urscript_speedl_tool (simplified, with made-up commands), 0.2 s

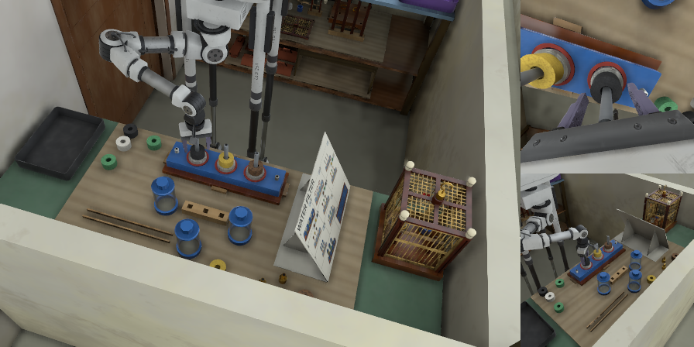R -147 1317 1093, 1 100 0, -97 1 -24, 72. Base. Camera 1446, 5 80 60, 100 -7 0

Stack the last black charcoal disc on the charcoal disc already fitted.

speedl(in_tool([-0.110, 0.073, -0.069, 0.00, 0.00, 0.00]), a=5)
rq_move(88)
set_base([0.000, 0.000, 0.00])
